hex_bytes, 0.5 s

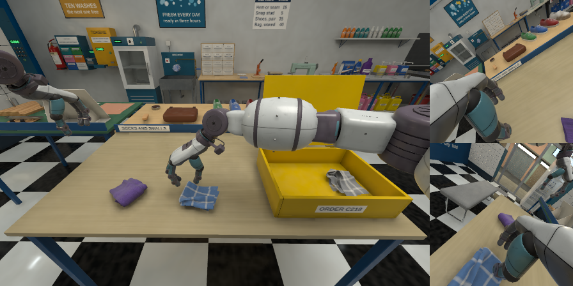R -103 427 439, 0 100 1, -100 0 -2, 45, tips 21 26 153, 34 91 155, 9 91 154. L -521 263 553, 0 100 0, 0 0 -100, 60, tips 21 -18 153, 34 -98 154, 9 -99 154. Base. Head 0 32. Camera 518, 0 52 85, 100 0 0

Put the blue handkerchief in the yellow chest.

7B386F9E58047F69519FD8008008008008008008008008008008008008008008007DD800800800800800800800800800800800800800800
